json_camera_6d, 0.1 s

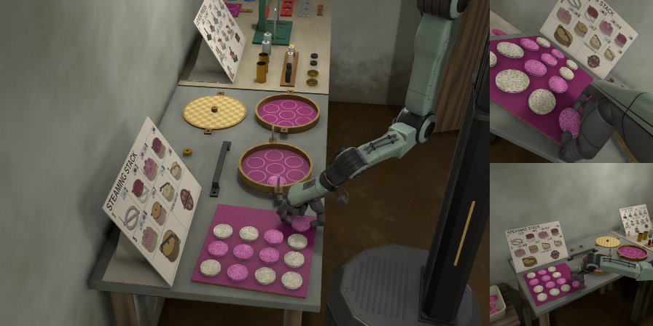R 166 181 1768, 0 80 59, -98 -12 16, 31, tips 21 22 133, 21 91 134, 8 52 86, -13 48 76. Base. Camera 1214, 0 -80 -60
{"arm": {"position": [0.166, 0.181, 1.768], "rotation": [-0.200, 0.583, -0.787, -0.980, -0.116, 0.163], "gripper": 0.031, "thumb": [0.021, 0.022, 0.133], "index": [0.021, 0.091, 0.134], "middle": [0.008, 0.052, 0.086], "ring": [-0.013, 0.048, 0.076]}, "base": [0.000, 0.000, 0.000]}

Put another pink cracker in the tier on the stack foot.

{"arm": {"position": [0.167, 0.185, 1.771], "rotation": [-0.198, 0.587, -0.785, -0.980, -0.111, 0.165], "gripper": 0.016, "thumb": [0.021, 0.027, 0.131], "index": [0.022, 0.085, 0.131], "middle": [0.008, 0.052, 0.082], "ring": [-0.013, 0.048, 0.073]}, "base": [0.000, 0.000, 0.000]}
